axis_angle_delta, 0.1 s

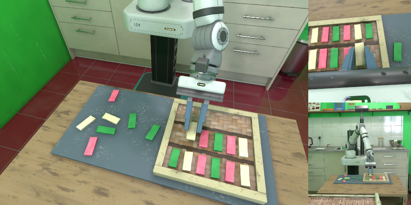R 656 305 845, 69 3 -72, 5 -100 0, 21. Camera 955 308 1242, -64 -23 -73, -31 95 -2

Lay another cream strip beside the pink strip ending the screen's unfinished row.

position: 0.2 -0.1 -1.2; gripper: 1.7
